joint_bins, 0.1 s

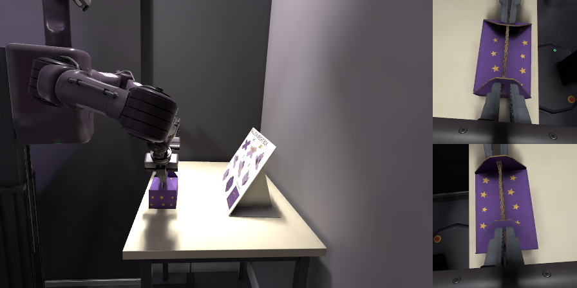R joints 77 53 -100 127 -42 -15 -102, 370 -20 113, 15 55 -82, 96 -27 0, 3. L joints 93 56 -111 112 -49 21 -138, 403 109 124, -15 -55 -82, -96 27 0, 12. Torso joints 732. Base. Camera 197 -996 471, 35 91 -22, 94 -35 5

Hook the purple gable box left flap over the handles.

128 128 128 128 128 128 128 1 126 126 128 128 129 126 130 27 128 128 128 128
